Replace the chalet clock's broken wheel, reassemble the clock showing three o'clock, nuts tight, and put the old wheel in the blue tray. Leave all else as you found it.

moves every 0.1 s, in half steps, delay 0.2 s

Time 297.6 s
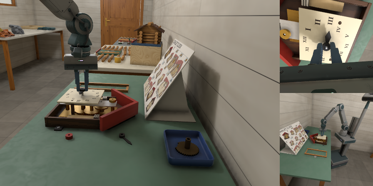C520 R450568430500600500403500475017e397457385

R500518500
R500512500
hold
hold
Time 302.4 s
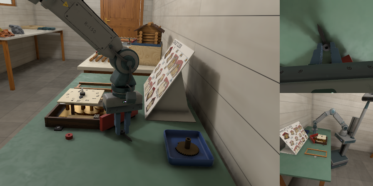C520 R490587393500600500408500460017e423477369

R441408555500450500500
R429424568500448500500
R421442575502448501500
R415462582502448501500
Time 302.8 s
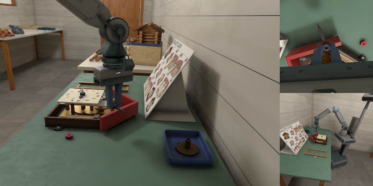C520 R483570400501600500421500438017e412465369

R413478584499450502500
R416494581499454502500
R423508573500462500500
R445518550502476501500
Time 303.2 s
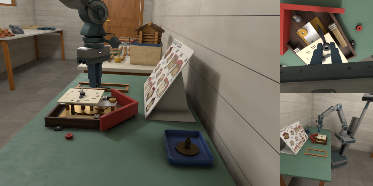C520 R463558418501600500455500411017e401457373

R471524527502490501500
R491518511
R499506502500500500500
hold
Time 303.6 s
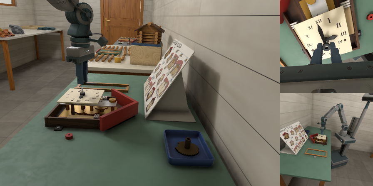C520 R451561430500600500473500404017e399456377

hold
R500512500
R500522500
R500528500
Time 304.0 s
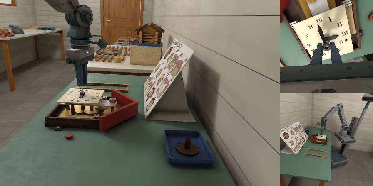C520 R451562430500600500474500404017e399457377

R500526500
R500516500
hold
hold
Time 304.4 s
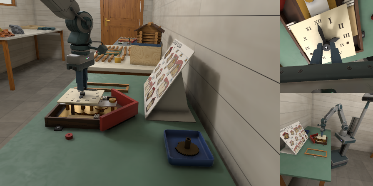C520 R451567430500600500473500404017e402458378

R501506498
R501514498
hold
hold
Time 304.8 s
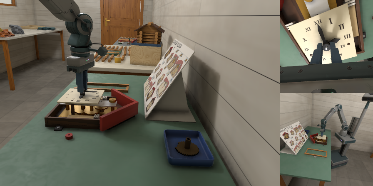C520 R451569430500600500474500404017e402459378

hold
R500502500500500500515
hold
hold
R500500500
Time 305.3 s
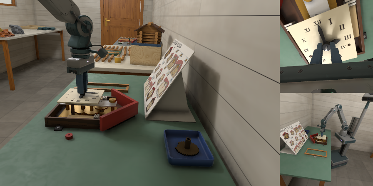C520 R451570430500600500474500404017e403459378

R500490500
R500474500
R501458496
R499450489
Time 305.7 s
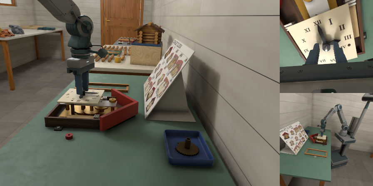C520 R451569430500600500474500404032e403459378

R499458467500504500503
R500476436500508500500
R498500408500512500500
R497518394500514500500
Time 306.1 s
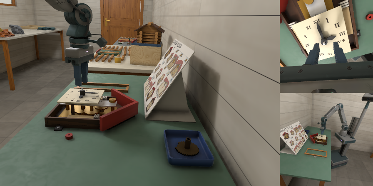C520 R451561428500600500473500404032e397455375

R497536391500516500500
R499552395500516500500
R498566408500514500500
R498578426499514502500
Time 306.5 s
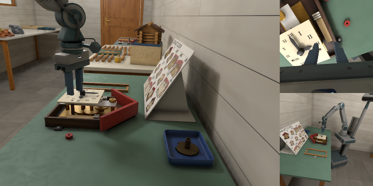C520 R450564405500600500463500407035e392451367

R499574449499510502500
R500558473500506500500
R498534490
R498514499
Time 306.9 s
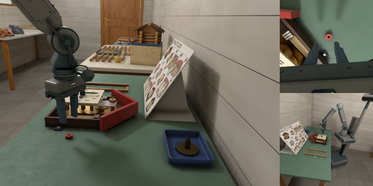C520 R450579389499600500454500411035e398455362

hold
hold
R500514500
R500530500
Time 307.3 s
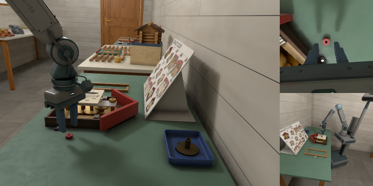C520 R450584388500600500453500412035e401457362

R502538501
R500534500
R499520502
hold
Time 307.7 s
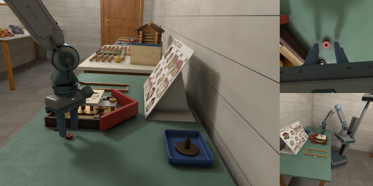C520 R450589388500600500453500412035e404459362

R500500500
R500500500500500500465
hold
hold
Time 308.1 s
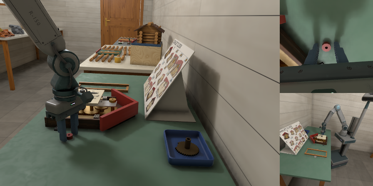C520 R450591388500600500453500412035e406461363

hold
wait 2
R500480500
R500458506500496500500
R500430524500482500500
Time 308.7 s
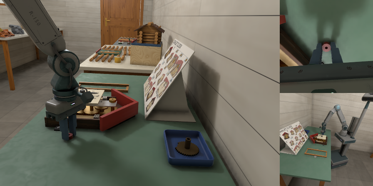C520 R450591388500600500453500412019e406461363

R501412551500466500500
R502410576500456500500
R502420592500452500500
R503434603500452500500
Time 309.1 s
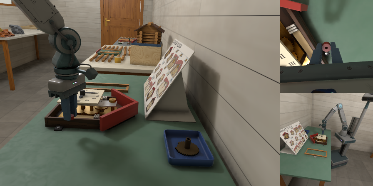C520 R450575396500600500469500405019e398455362

R502444610502454501500
R501460608502458501500
R502478595500466500500
R503500564500478500500
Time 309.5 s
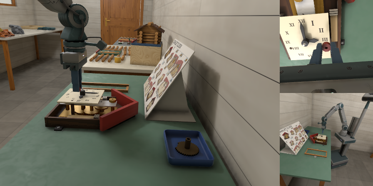C520 R450561418500600500504500400019e396454367

R501516533
R501516511
hold
hold
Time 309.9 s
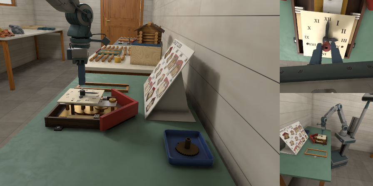C520 R451562430500600500517500402019e402458373

hold
R500510500500498500500
R500518500
R500522500500500500500
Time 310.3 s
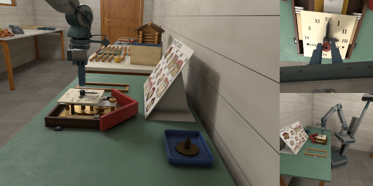C520 R451562430500600500517500401019e402458373

R500520500
R500514500
hold
hold
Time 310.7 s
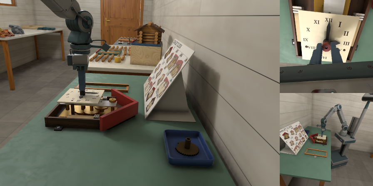C520 R451567430500600500518500402019e404459374

R500504500500548500500
R500504500500596500500
R500504500500616500500
R500504500499618502500
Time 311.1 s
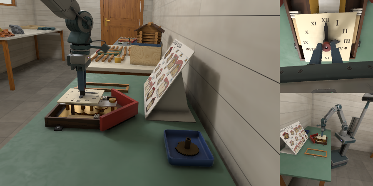C520 R451567430500600500494500400019e403459375

R502504501499618502500
R502504501499618502500
R502504501499618502500
R502504501499618502500
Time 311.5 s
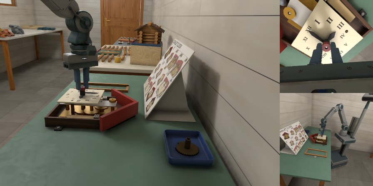C520 R450567430500600500420500440019e399457381

R502504501499618502500
R502504501497618500500
R502504501497616500500
R502504501500616500500
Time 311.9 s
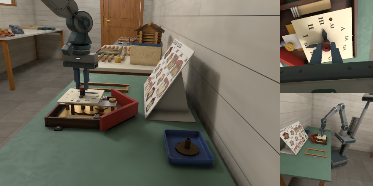C520 R450567430500600500403500523019e395456387

R502504501500618500500
R502504501499618502500
R503504500500618500500
R503504500500618500500
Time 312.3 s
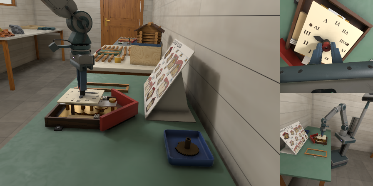C520 R450567430500600500455500589019e391455392

R503504500500618500500
R503504500500618500500
R503504500499618502500
R503504500497618500500
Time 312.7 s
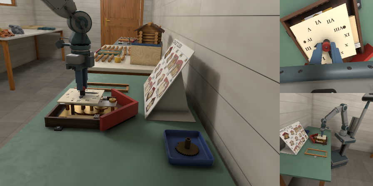C520 R450567430500600500539500592019e388456398

R503504500498618499500
R503504500498618499500
R503504500500618500500
R503504500500610500500
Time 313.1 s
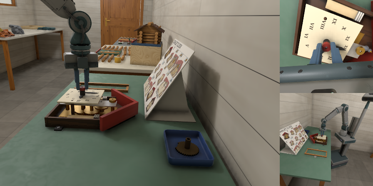C520 R450567430500600500592500539019e385457403

R501502498498570499500
hold
hold
hold
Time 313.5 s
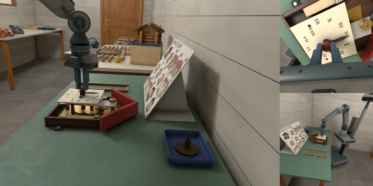C520 R450567430500600500595500469019e382458408

R501502498499500502515
hold
hold
hold
R500500500501476498500
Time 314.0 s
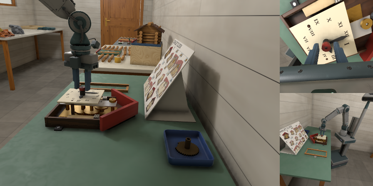C520 R451567430499600500594501467034e382458409

R502500501501430498500
R500500500500398500500
R500500500500386500500
R500500500502386501500
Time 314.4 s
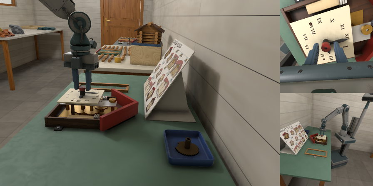C520 R451567430500600500600500490034e383457407

R500498500502386501500
R500498500500386500500
R500500500501386498500
R500500500502386501500
